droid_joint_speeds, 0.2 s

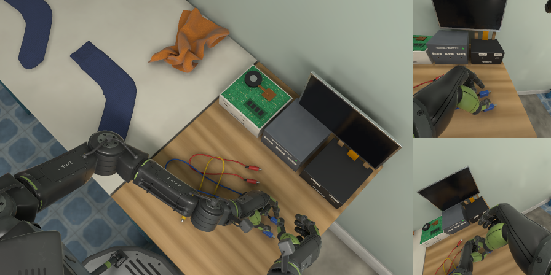R joints 36 58 -24 130 47 -76 109, 493 -215 236, 38 67 -63, 78 -60 -17, 26, tips 15 26 124, 21 67 125, 4 67 126, -12 68 122, -28 70 109. L joints 57 5 -84 86 12 -60 118, 510 -175 47, 13 -64 -76, -98 -20 0, 16, tips 15 -25 124, 15 -68 125, 6 -43 74, -10 -40 66, -21 -39 59. Torso joints 406. Base. Camera 215 -218 1294, 26 25 -93, 70 -71 0

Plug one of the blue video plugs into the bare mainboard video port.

[0.00, 0.00, 0.00, 0.00, 0.00, 0.00, 0.00, 0.73, 0.000, 0.000, 0.000, 0.000, 0.000, 0.000, 0.000, 0.000, 0.000, 0.000, 0.000, 0.000, 0.000, 0.000, 0.000, -0.03, -0.01, 0.00, -0.24, 0.01, 0.25, -0.07, 0.86, 0.004, -0.019, -0.003, 0.005, 0.018, -0.002, 0.000, 0.000, 0.000, 0.000, 0.000, 0.000, 0.000, 0.000, 0.000, 0.000, 0.000, 0.000, 0.00]
